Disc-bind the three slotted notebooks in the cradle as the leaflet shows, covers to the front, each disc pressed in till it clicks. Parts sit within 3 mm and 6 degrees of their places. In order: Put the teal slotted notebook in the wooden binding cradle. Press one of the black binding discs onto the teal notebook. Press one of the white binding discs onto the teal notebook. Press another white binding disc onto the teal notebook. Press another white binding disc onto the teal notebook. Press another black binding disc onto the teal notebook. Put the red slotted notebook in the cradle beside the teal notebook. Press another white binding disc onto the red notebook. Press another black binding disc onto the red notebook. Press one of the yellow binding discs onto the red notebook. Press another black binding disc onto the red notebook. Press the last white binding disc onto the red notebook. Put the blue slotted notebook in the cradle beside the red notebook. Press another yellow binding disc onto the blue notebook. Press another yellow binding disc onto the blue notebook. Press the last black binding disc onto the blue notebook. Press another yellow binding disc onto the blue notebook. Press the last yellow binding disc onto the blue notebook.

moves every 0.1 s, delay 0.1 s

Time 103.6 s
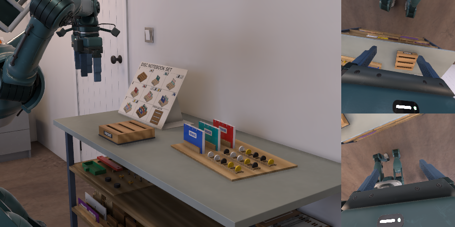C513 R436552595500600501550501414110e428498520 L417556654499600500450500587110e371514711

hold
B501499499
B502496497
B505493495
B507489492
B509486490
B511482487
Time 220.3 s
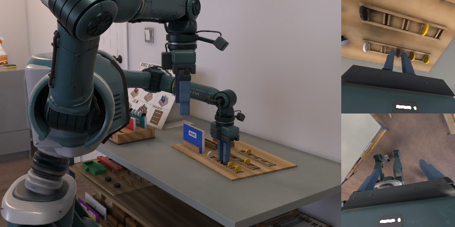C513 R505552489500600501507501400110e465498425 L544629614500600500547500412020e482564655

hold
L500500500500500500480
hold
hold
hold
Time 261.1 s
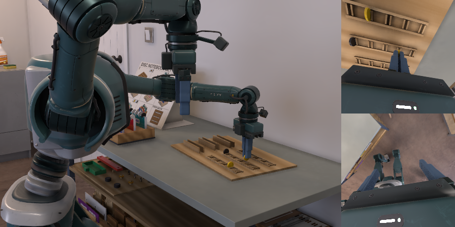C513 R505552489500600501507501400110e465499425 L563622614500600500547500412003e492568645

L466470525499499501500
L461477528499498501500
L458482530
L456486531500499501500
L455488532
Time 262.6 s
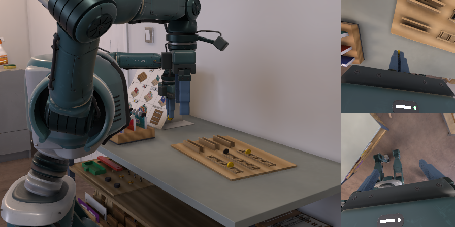C513 R505553489500600501507501400110e465499425 L493601665500600500552500415003e416545666

L455498532500499500500
L455499532
L455499532500499501500
L455499532500499501500
L455500532500499500500e475498483
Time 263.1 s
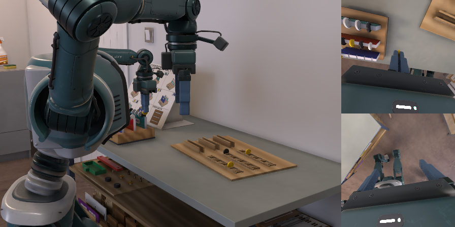C513 R505553489500600501507501400110e465498425 L468600682500600500554500416003e397540656

L455500531500499500500e479501485
L455501531500499501500e483500487
L456504531500499501500e487501490
L459507529e490502492
L469511521501499500500e494502495
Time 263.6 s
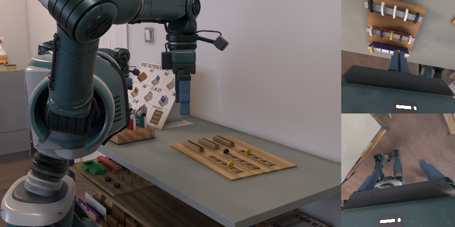C513 R505552489500600501507501400110e465499425 L444601700500600499555499417003e388541650

L482514513e497504498
L492509506e499504500
hold
L500500500
hold
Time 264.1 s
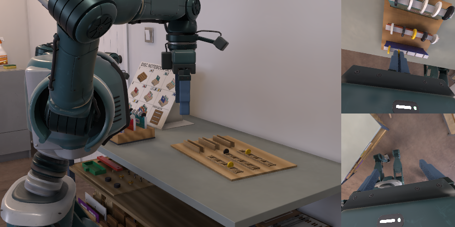C513 R505552489500600501507501400110e465499425 L437606705500600500556500417003e387542649

L500501500
L500503500
L501505500
L501508500
L501511500
L500512500
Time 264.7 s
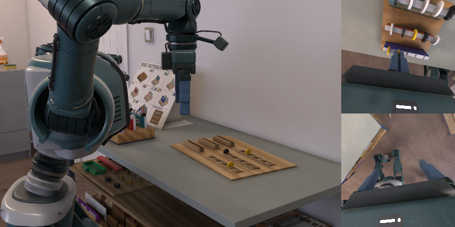C513 R505552489500600501507501400110e465499425 L437609705500600500556500417003e387543650

L500512500
hold
L500508500
L500502500
L500496500
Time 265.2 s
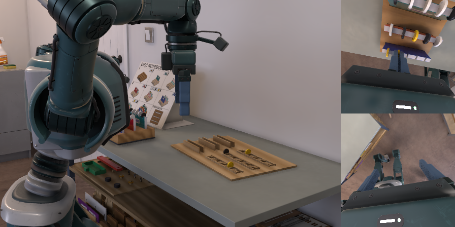C513 R505553488500600501507501400110e465499425 L437610705500600500556500417003e388543650

L500495500
L500496499
hold
L500499500
hold
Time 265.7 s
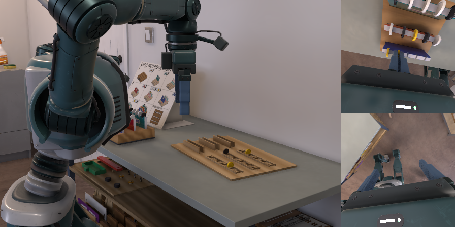C513 R505552489500600501507501400110e465499425 L437609705500600500556500417003e387542649

hold
L500499500
hold
hold
L500502500
L500505500
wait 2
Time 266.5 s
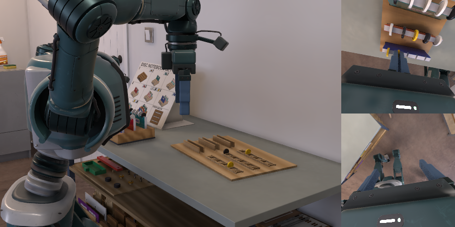C513 R505552489500600501507501400110e465499425 L437610705500600500556500417003e387542650

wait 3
L501501500
hold
hold
L501501500500500500517
hold
L500501500
hold
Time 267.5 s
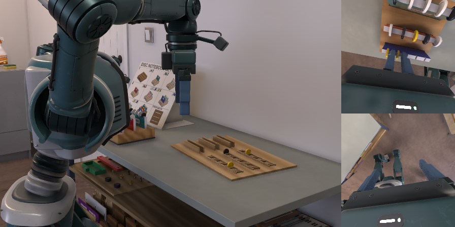C513 R505552489500600501507501400110e465499425 L437610705500600500556500417020e388542650

L500494499
L502483499e499499499
L511478494
L525481486
L537489480500501500500
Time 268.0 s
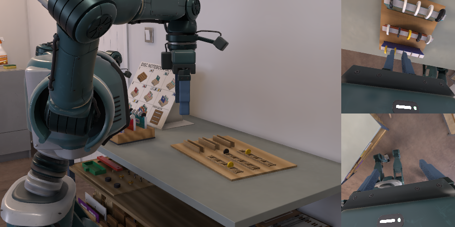C513 R505552489500600501507501400110e465499425 L443602702500600500556500417020e388541650

L543498476
L546504475500501500500e517505514
L547507475500502500500
L547508474
L546508474499501500500
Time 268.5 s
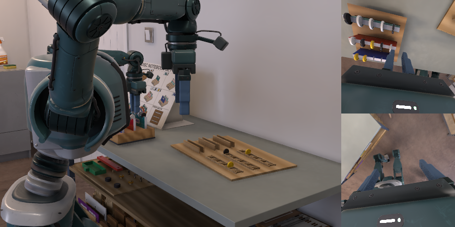C513 R505552489500600501507501400110e465499425 L468604688499600500554501416020e399542658

L546507475
L546508475500501499500
L546508474500502499500
L546508473
L546508474500501500500
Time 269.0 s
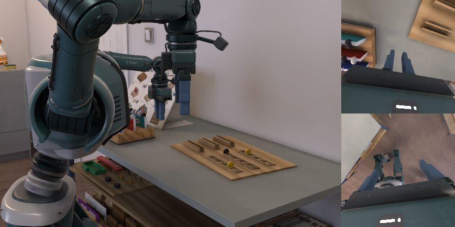C513 R505552489500600501507501400110e465499425 L493608673500600500552500414020e419546667

L547508474500502500500
L546508474
L546508474
L546508474500501499500
L546508474501502499500
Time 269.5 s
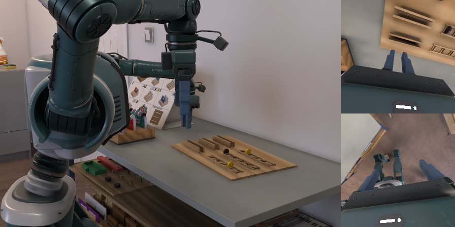C513 R505552489500600501507501400110e465499425 L519612659500600499550500413020e444556669

L546508475e547511492
L546508474500501500500
L545509475
L543513475500502500500
L535516480
